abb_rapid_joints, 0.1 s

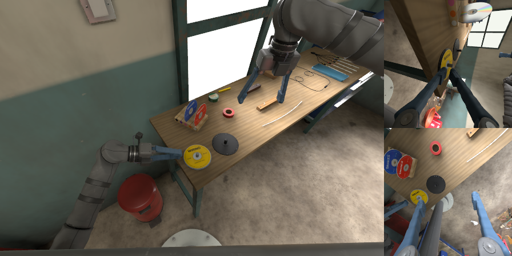R joints 94 48 -80 102 141 -128 100, 521 -247 266, 0 0 -100, 0 -100 0, 124. L joints 0 19 -9 110 -125 86 -6, 437 51 42, 19 -91 -37, -5 -38 92, 7. Camera 97 -1 622, 64 -1 -77, -2 -100 0
T_ROB_R: MoveAbsJ [94.4,48.0,-80.1,101.6,141.4,-128.1,100.1], vmax, fine, tool0;
T_ROB_R: g_MoveTo 124.0;
T_ROB_L: MoveAbsJ [0.2,18.9,-9.3,110.4,-125.3,86.0,-5.6], vmax, fine, tool0;
T_ROB_L: g_MoveTo 7.3;

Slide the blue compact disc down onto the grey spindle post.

T_ROB_L: MoveAbsJ [-0.5,18.9,-9.6,116.0,-131.4,80.9,-6.7], vmax, fine, tool0;
T_ROB_L: g_MoveTo 36.3;
